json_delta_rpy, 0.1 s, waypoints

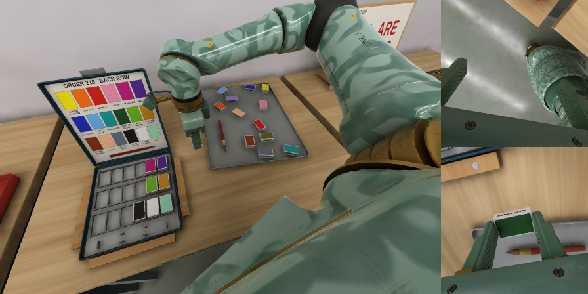R 450 -188 66, -1 -1 -100, 93 -37 -1, 43. L 324 403 193, 0 0 -100, 0 -100 0, 110. Base. Head -39 53. Camera 162 -47 435, 47 -38 -80, -63 -78 0

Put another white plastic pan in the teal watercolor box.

{"right": {"position": {"x": -3.3, "y": 29.6, "z": -0.5}, "rotation": {"roll": 0.5, "pitch": -0.3, "yaw": 1.2}, "grip": 0.27}, "left": {"position": {"x": -0.2, "y": -0.4, "z": -0.4}, "rotation": {"roll": -0.2, "pitch": 0.1, "yaw": 0.0}}, "base": {"forward": 0.2, "left": 0.2, "turn_left": 0.0}, "head": {"pan": 0.2, "tilt": 0.0}}
